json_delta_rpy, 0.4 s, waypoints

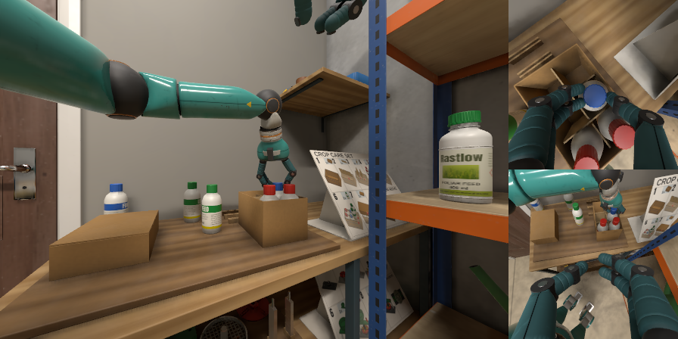R 384 42 373, 47 42 -78, 66 -75 0, 15, tips 0 -16 145, 12 16 147, -12 16 147. L 694 173 150, 46 2 -89, 9 -100 2, 28, tips 0 26 146, 12 -20 146, -12 -19 146. Base. Head 23 0. Camera 183 35 197, 92 39 0, 39 -92 0

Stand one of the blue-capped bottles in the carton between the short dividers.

{"right": {"position": {"x": 0.1, "y": 0.0, "z": 0.2}, "thumb": {"thumb_x": 0.0, "thumb_y": -0.1, "thumb_z": 0.0}, "index": {"index_x": 0.0, "index_y": -0.4, "index_z": -0.1}, "middle": {"middle_x": 0.0, "middle_y": -0.4, "middle_z": -0.1}}, "left": {"position": {"x": -1.8, "y": 5.5, "z": 26.7}, "grip": 0.40, "thumb": {"thumb_x": 0.0, "thumb_y": 11.1, "thumb_z": -0.9}, "index": {"index_x": 0.0, "index_y": -11.0, "index_z": 0.0}, "middle": {"middle_x": 0.0, "middle_y": -12.1, "middle_z": 0.0}}, "base": {"forward": 0.3, "left": 0.0, "turn_left": 0.0}}
